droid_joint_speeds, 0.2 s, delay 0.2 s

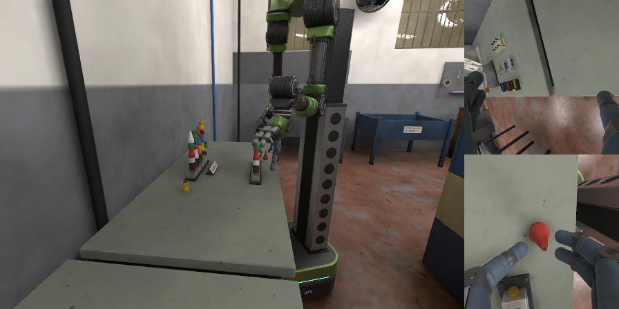R joints -64 -40 112 -33 -71 -87, 159 -141 58, -15 4 -99, -94 31 16, 30, tips 0 -25 146, 12 24 147, -12 22 147. L joints 43 -6 116 0 -105 0, 405 523 243, 52 49 -70, -51 -47 -72, 126, tips 0 75 145, 12 -74 147, -12 -74 147. Torso joints 800. Base. Camera 661 1187 462, -20 -93 -29, -98 21 0

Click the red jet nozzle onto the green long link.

[0.01, 0.02, -0.06, -0.01, 0.03, 0.01, 0.89, 0.000, 0.021, 0.000, 0.000, -0.014, 0.000, 0.000, -0.017, 0.000, 0.00, 0.00, 0.00, 0.00, 0.00, 0.00, 0.00, 0.000, 0.000, 0.000, 0.000, 0.000, 0.000, 0.000, 0.000, 0.000, 0.000, 0.000, 0.000, 0.00]
